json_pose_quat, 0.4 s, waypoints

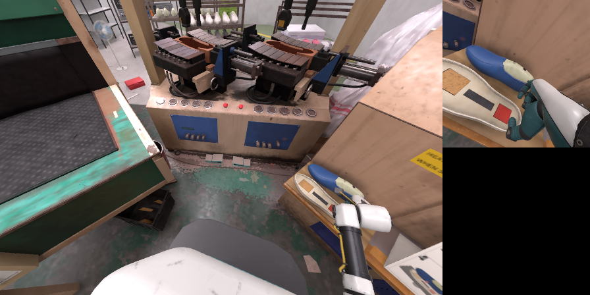R 446 -419 790, 6 3 -100, 83 -55 3, 29, tips 16 17 111, 15 78 113, 6 43 74, -10 40 66, -21 39 60. Base. Head 19 50. Camera 72 21 1478, 59 21 -78, 33 -94 -1
{"arm": {"position": [0.446, -0.419, 0.790], "rotation": [0.001, 0.881, 0.472, 0.031], "gripper": 0.029, "thumb": [0.016, 0.017, 0.111], "index": [0.015, 0.078, 0.113], "middle": [0.006, 0.043, 0.074], "ring": [-0.010, 0.040, 0.066], "little": [-0.021, 0.039, 0.060]}, "base": [0.000, 0.000, 0.000], "head": [0.336, 0.871]}

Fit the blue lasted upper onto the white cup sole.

{"arm": {"position": [0.560, -0.399, 0.848], "rotation": [0.000, 0.867, 0.477, 0.146], "gripper": 0.039, "thumb": [0.015, 0.010, 0.115], "index": [0.015, 0.084, 0.117], "middle": [0.006, 0.044, 0.073], "little": [-0.021, 0.039, 0.059]}}
